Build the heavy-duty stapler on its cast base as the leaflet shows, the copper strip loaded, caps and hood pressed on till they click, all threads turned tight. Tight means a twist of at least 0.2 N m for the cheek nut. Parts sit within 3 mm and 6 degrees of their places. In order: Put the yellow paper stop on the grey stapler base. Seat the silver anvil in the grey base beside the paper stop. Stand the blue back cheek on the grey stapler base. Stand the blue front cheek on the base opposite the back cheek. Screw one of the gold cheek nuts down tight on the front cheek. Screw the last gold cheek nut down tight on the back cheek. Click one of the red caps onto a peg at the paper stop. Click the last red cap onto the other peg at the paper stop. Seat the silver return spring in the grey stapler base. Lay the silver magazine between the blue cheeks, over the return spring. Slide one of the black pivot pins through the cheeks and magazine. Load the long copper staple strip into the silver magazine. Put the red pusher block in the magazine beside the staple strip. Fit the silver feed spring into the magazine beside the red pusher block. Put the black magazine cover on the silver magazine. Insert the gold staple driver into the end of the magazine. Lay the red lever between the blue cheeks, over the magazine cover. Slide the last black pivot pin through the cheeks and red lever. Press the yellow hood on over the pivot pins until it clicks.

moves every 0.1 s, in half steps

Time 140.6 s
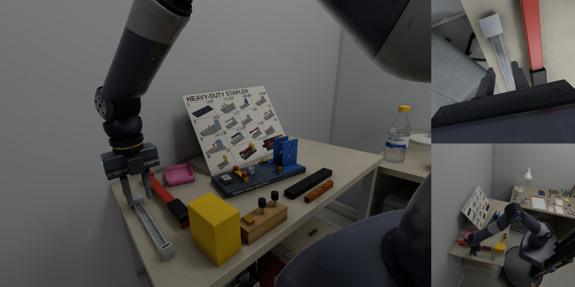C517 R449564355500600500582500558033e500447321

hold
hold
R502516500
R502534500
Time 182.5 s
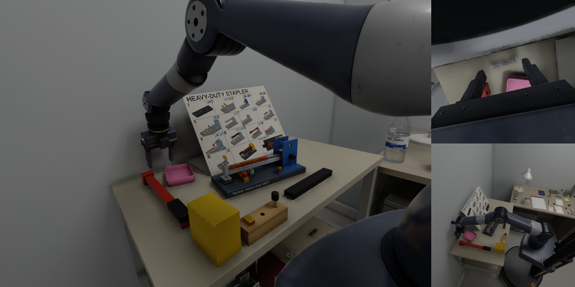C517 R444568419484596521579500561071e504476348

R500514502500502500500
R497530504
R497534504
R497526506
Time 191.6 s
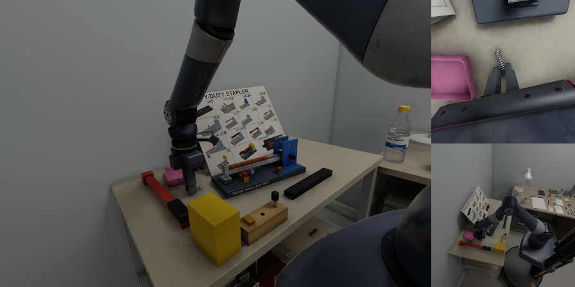C517 R475575379500600501558501418011e511452338

R502482500
R502456500
R510432501
R522414505500502500500
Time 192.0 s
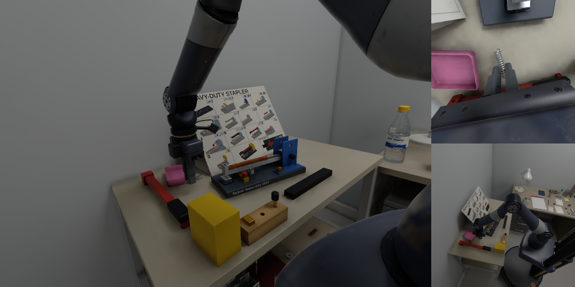C517 R477565380500600501557501418011e514447336

R545414512500504500500
R572428520500506500500
R595454528500508500500
R608478534500508500500
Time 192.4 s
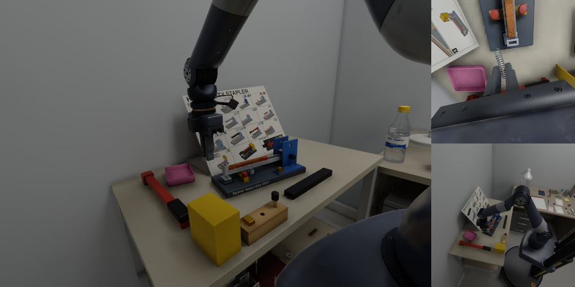C517 R490552384499600501554501416011e526436332

R618490537500510500500
R618494537500510500500
R618496537500510498500
R620496537500510498500
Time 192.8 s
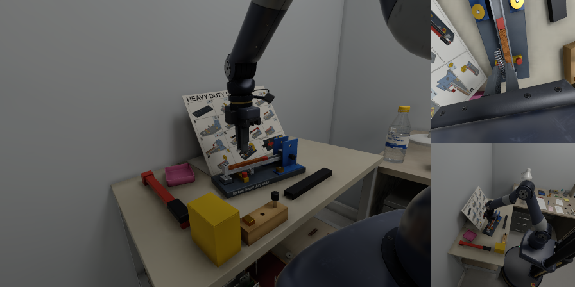C517 R519551394500600501547501412011e539434336

R614498536500510498500
R608502534500508500500
R581516526500506500500
R543532512
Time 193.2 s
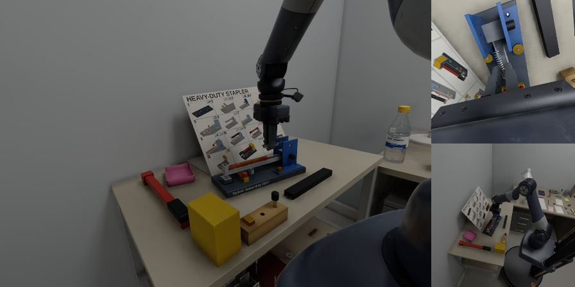C517 R539553400499600501542501409011e550435340

R516530504
R504514501500500498500
hold
hold
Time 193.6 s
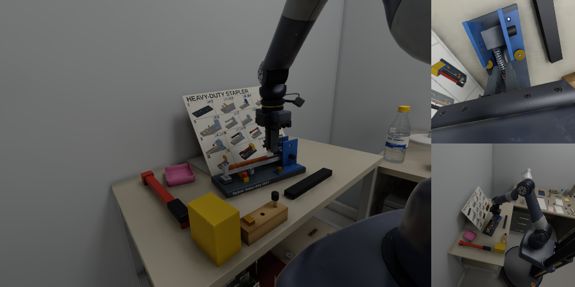C517 R540556401500600501542500409011e550437343

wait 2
R500500498
R500504498
R500508498500502502500
R500508498
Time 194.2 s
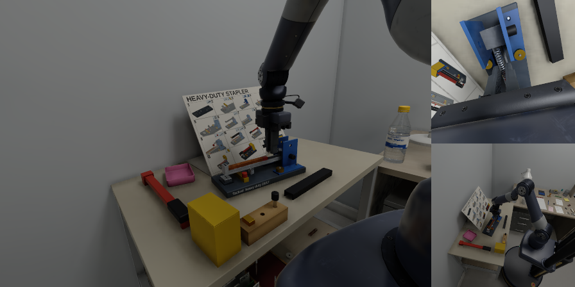C517 R540557401500600500541501409011e550437343

R502508498
R502508498
R502510498
R500508498
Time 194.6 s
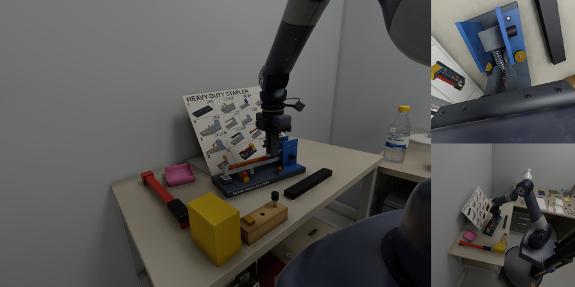C517 R540560400499600500541501409011e550438344

R500508498
R500508498
R502508498
hold
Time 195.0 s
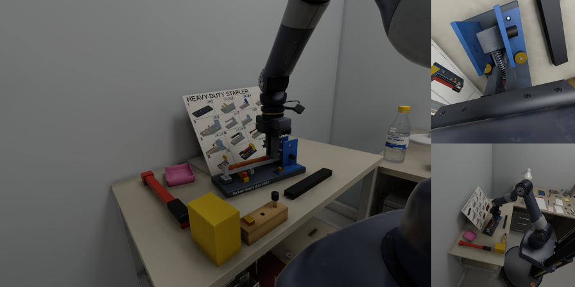C517 R540561400499600500541501409011e550439345

hold
R500498500500500500508
hold
hold
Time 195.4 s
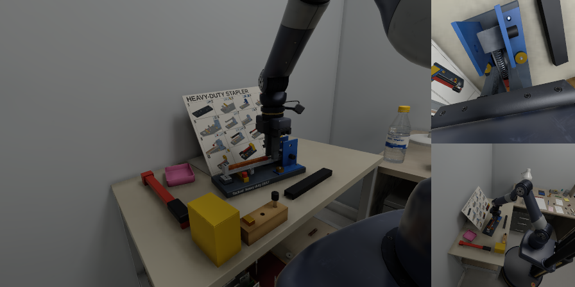C517 R540561401499600500541501409019e550440345

hold
hold
R503484492500498500500
R506462485500496500522
R521466454500492500500
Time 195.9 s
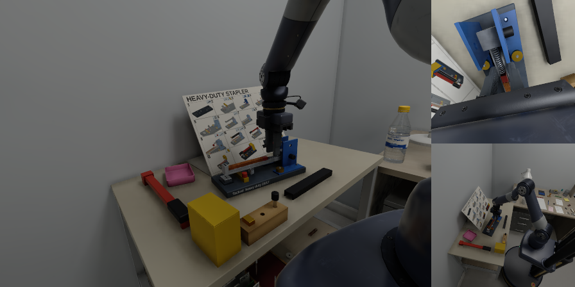C517 R541557398499600500543501410026e550437343

R536494416500484500500
R545518393500480500500
R548530390500478498500
R536536416500484498500
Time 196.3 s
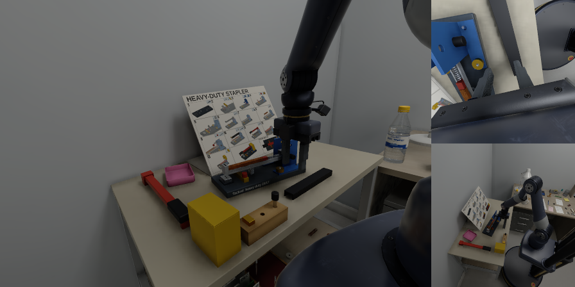C517 R550560379500600501554501416041e554430334

R521544452500490500500
R509536481
R503516494
hold
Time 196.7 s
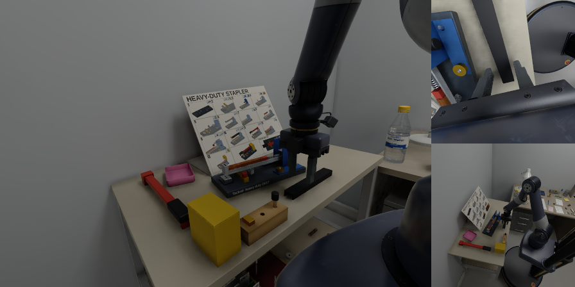C517 R552567372500600501558501419041e555432337

hold
R500500500
hold
R500500500
R500500500
hold
R500500500
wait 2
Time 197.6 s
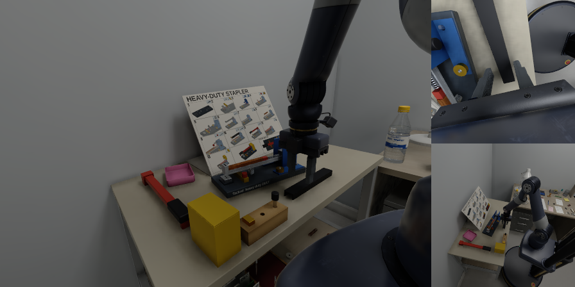C517 R552567373500600501558501419041e555432338

R500510498
R500528498
R502538500
R502538500
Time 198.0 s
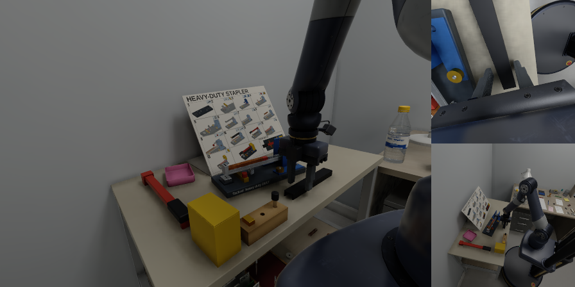C517 R552573373500600500558500419041e555436342

R500526498
R500510498500500500460
hold
hold
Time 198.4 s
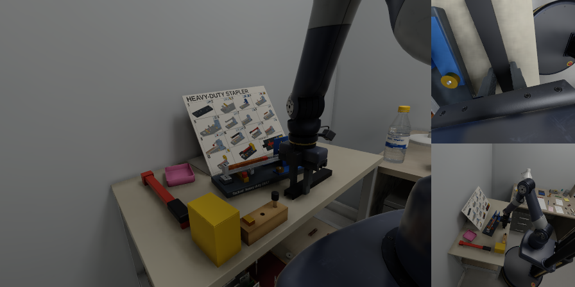C517 R552576373500600500558500419028e555438345

hold
hold
R500482500
R500454500
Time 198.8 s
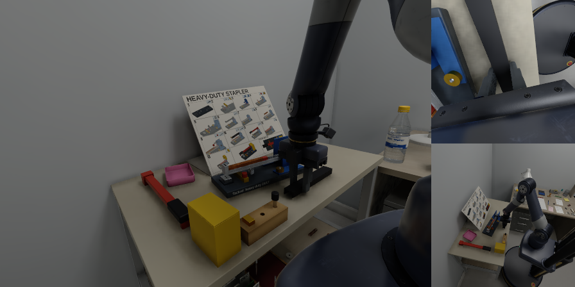C517 R552573373500600500558500418027e555437343

R496428499500502500500
R490408503
R472402512500504500500
R451406521500508500500
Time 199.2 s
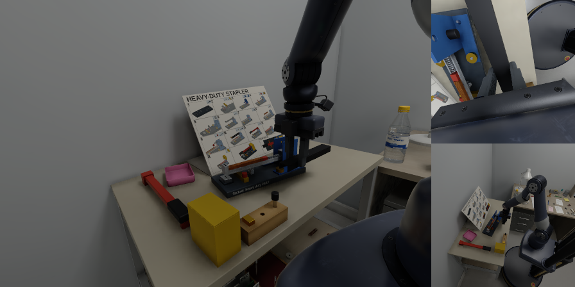C517 R548554375500600501556501417027e554426329

R427418532500510500500
R407434541500512500500
R399446544500514500500
R397452546500516502500
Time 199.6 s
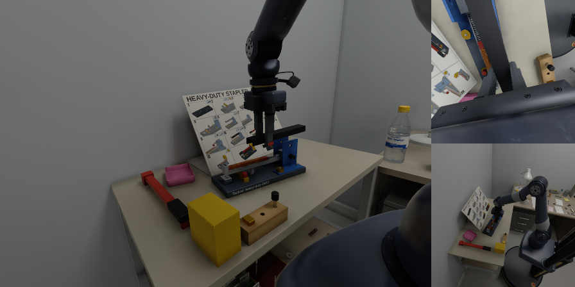C517 R527539384501600501547500412027e547424323

R414484538500514502500
R440530526500508502500
R464556515500504502500
R483562508502502500500
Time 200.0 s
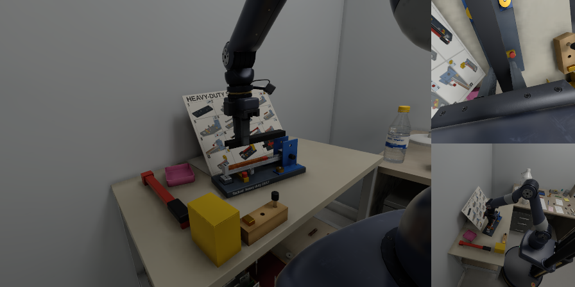C517 R515546389500600500542500409027e540430330

R496554501
R502546498
R502532498
hold
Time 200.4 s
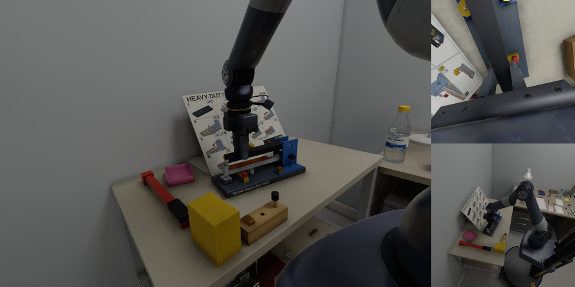C517 R514555389500600501541501409027e537434336

hold
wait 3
R504498499
hold
hold
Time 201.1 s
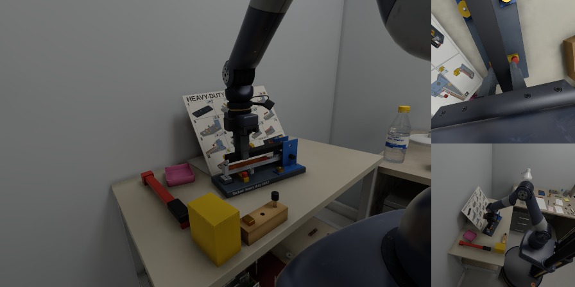C517 R515555389500600501542501409027e537434336

hold
R502500498
R502504498
R500508498
R500510498
R500510498
